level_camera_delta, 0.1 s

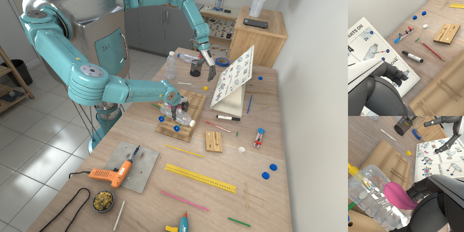R 68 613 609, 9 99 -9, 62 1 79, 53, tips 16 9 125, 24 77 126, 7 77 125. L 192 537 858, -26 96 -2, -85 -22 48, 94, tips 16 7 124, 21 -101 126, 4 -101 126. Base. Camera 1471, 5 72 70, 100 -7 0

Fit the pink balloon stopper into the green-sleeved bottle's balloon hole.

R498502490500482500486t501517499i499492499m500491498 L500500500500500500501t500500500i500500500m500501500
